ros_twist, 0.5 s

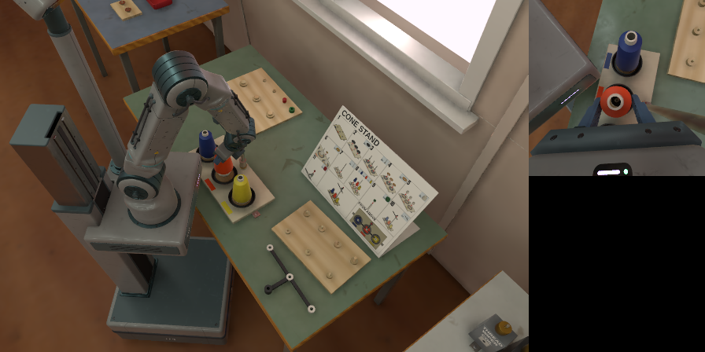R 252 209 145, -37 25 -89, 57 82 -1, 53. Base. Camera 444 -636 1236, -4 58 -82, 100 6 0

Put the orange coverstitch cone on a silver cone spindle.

twist: {linear: {x: 0.000, y: 0.002, z: -0.052}, angular: {x: 0.00, y: 0.00, z: 0.00}}
gripper: {position: 0.043}
cmd_vel: {linear: {x: 0.000, y: 0.000}, angular: {z: 0.000}}
